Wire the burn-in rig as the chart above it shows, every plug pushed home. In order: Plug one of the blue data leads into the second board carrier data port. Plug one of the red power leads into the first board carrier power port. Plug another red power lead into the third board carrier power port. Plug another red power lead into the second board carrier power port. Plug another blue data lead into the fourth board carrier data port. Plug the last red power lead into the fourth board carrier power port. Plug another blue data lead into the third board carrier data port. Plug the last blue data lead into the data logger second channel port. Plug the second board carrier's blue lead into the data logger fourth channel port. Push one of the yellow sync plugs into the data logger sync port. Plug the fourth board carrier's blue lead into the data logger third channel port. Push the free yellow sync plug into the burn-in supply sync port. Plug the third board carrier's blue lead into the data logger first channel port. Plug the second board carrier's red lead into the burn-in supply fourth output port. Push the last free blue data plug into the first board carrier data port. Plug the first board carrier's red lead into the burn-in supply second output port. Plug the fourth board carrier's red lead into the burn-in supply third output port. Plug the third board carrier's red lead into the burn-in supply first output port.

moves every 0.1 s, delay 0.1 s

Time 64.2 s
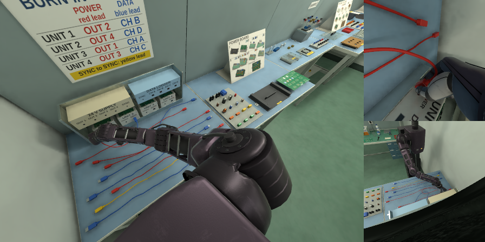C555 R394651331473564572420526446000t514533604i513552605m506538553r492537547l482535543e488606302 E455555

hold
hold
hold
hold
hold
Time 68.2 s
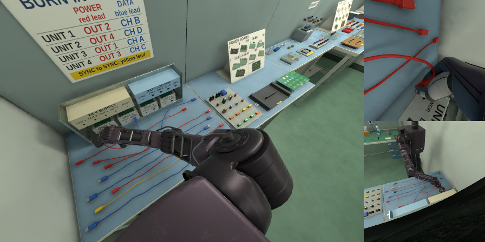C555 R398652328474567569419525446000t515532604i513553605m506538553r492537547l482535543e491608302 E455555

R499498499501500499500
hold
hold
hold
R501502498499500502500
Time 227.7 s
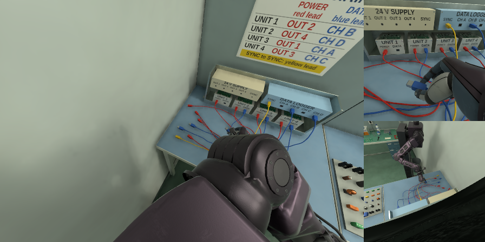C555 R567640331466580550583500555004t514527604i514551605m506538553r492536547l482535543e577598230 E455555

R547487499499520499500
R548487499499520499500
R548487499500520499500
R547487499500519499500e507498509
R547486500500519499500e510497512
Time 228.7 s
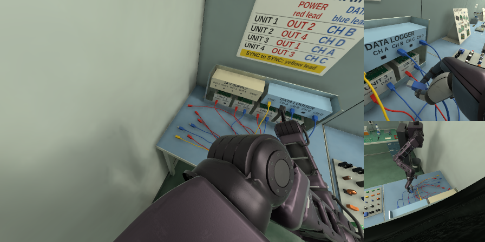C555 R621626330508581558599500486004t514527604i514551605m506538553r492536547l482535543e583596239 E455555

R546487500500519499500e511497528
R543489503499518499500e512494530
R538492507499515499500e511494531
R526498511500509499500e508495527
R513502513
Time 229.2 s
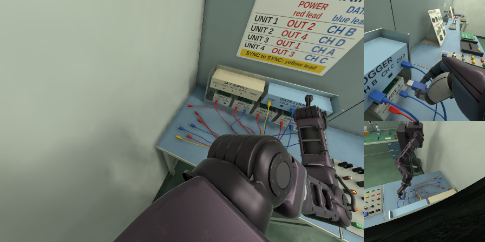C555 R646621332526581553590500455004t514527604i514551605m506538553r492536547l482535543e589595256 E455555

R504502509
Rt500508498i500492498r500500499
Rt500504499i500495499
Rt500505499m500500501r500500501
Rl501500501
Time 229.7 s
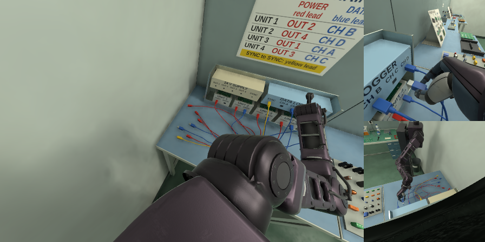C555 R648622335527581553589500455005t514527604i513551605m506538553r492536547l482535543e589595259 E455555

R498500501499500500500
R500501505497499499500
R503503510495498498500
R504503513495498498500
R504502513496498498500
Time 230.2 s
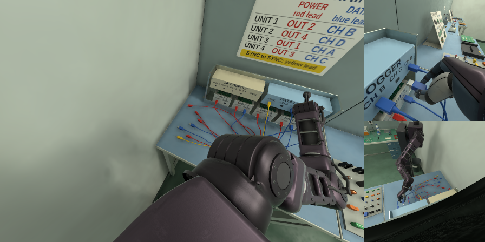C555 R649623338527583548590496457005t514527604i513551605m506538554r492536548l482535544e590593263 E455555

R503500510497499499500
R502499506
R500499503
hold
hold
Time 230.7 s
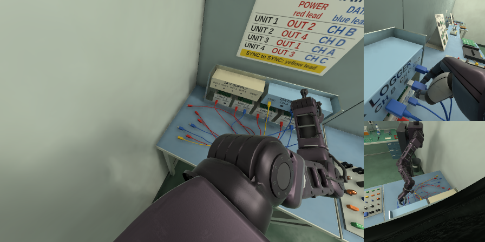C555 R650624341527584547591494458005t514527604i513551605m506538554r492536548l482535544e591592267 E455555

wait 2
R499500500
R500500501
R500499502
R500499503
R500499503502500499500
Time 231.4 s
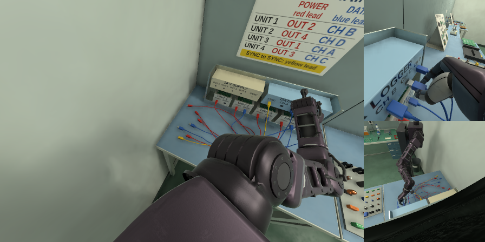C555 R651624342527584546591494458005t514527604i513551605m506538554r492536548l482535544e591592268 E455555

R500500502505500498500
R499501501509500496500
R498502501512501494500
R498501502514501493500
R498500502514501494500t500507498i501493498m500500501e491512493
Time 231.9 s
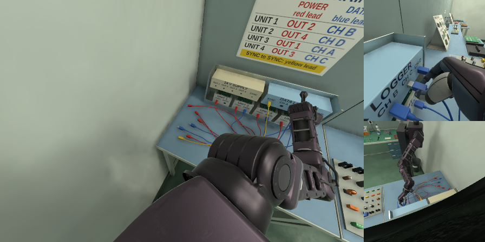C555 R652624343534573560590494456005t512527604i513552605m506538554r492536548l482535544e587598265 E455555

R498499502509500496500t501508498i501491497
Rt502510497i502490496m500500499r500500499l500500499
Rt503511497i502488496
Rt503512496i502487496
Rt503516494i503484494
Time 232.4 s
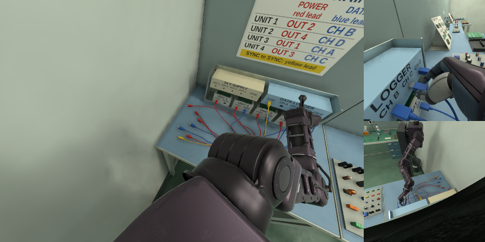C555 R652624344536566565589495455005t512527604i513551605m506538553r492536548l482535543e586599264 E455555

R499499504t505525489i505476488
R500499506t504526488i505474486
R500499508t505526488i506473486
R500499509i505473486
R500499511i505474487
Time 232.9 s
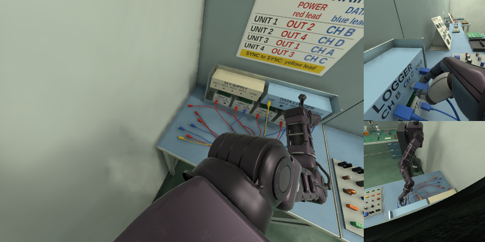C555 R652624345537566565589495455003t512529604i513551605m506538553r492536547l482535543e586599266 E455555

R499500511
R498499512
R498500514
R497500514
R496500513
